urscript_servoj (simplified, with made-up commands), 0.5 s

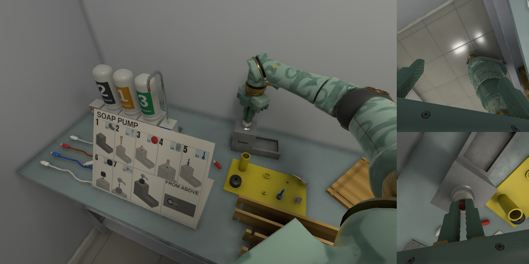R joints 59 56 -59 68 -140 103 63, 495 -474 161, 0 0 -100, -100 -4 0, 10. L joints 94 62 -79 90 137 -128 75, 471 392 360, 0 0 -100, 0 -100 0, 110. Torso joints 456. Base. Camera 103 -39 655, 61 -34 -72, -49 -87 0
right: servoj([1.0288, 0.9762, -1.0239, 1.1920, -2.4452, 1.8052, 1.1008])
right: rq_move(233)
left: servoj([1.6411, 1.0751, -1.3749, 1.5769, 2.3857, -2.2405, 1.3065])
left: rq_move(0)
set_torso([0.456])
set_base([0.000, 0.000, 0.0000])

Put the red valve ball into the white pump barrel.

right: servoj([1.0288, 0.9770, -1.0233, 1.1934, -2.4450, 1.8040, 1.1023])
right: rq_move(203)
set_base([0.000, 0.000, -0.0003])
